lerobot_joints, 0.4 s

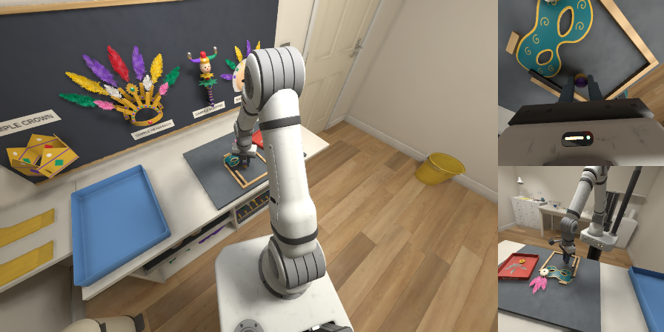R joints -2 32 114 0 34 -154, 542 21 60, 0 0 -100, -40 -92 0, 25. Torso joints 481. Camera -1 132 708, 62 -15 -77, -24 -97 0
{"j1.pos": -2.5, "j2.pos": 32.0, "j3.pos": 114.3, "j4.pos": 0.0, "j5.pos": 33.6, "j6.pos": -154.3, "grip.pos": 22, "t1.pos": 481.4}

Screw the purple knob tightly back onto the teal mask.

{"j1.pos": -0.7, "j2.pos": 34.1, "j3.pos": 99.8, "j4.pos": 0.0, "j5.pos": 45.9, "j6.pos": -158.8, "grip.pos": 13, "t1.pos": 481.3}
